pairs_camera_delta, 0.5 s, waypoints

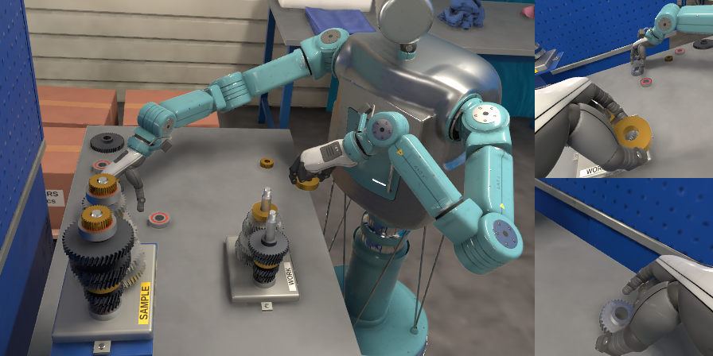R -336 72 1303, 7 98 19, -93 13 -34, 45, tips 15 5 125, 15 88 125, 6 43 74. L 86 2 1219, -21 51 84, 95 -10 30, 29, tips 15 -16 124, 16 -75 125, 6 -45 63. Base. Camera 879, 10 -82 -57

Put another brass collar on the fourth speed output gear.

R: position x=-18 y=+13 z=+12 rotation rx=-0.2 ry=+2.9 rz=+2.4 grip=-1 thumb thumb_x=+0 thumb_y=+1 thumb_z=+0 index index_x=+0 index_y=+0 index_z=+0 middle middle_x=+0 middle_y=+0 middle_z=-1 | L: position x=+0 y=+0 z=+0 grip=-15 thumb thumb_x=+3 thumb_y=-25 thumb_z=-5 index index_x=+2 index_y=+24 index_z=-6 middle middle_x=+0 middle_y=+0 middle_z=+1 | base forward=+0 left=+0 turn_left=+0.0
